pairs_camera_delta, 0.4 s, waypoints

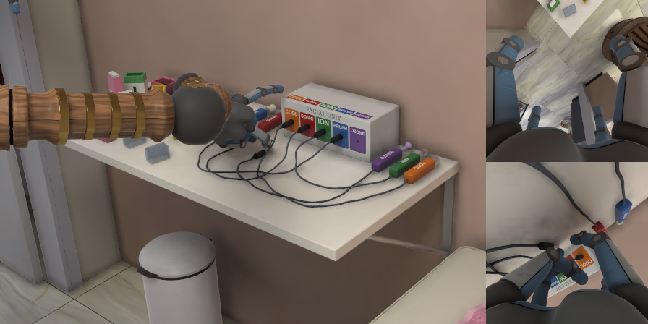R 37 -56 2044, 55 37 75, 44 -89 12, 85, tips 0 34 122, 22 0 179, 0 139 161, -22 0 179. L -666 -427 2159, 7 89 45, 72 26 -64, 195, tips 0 110 179, 110 0 179, 0 -110 179, -110 0 179. Base. Camera 1783, -7 -89 -45

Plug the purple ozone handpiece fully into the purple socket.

R: position x=+11 y=+7 z=-12 rotation rx=-0.1 ry=+0.0 rz=+0.1 grip=+1 thumb thumb_x=+0 thumb_y=+0 thumb_z=+0 index index_x=+0 index_y=+0 index_z=+0 middle middle_x=+0 middle_y=+1 middle_z=-1 ring ring_x=+0 ring_y=+0 ring_z=+0 | L: position x=+0 y=+0 z=+0 | base forward=+0 left=+0 turn_left=+0.0
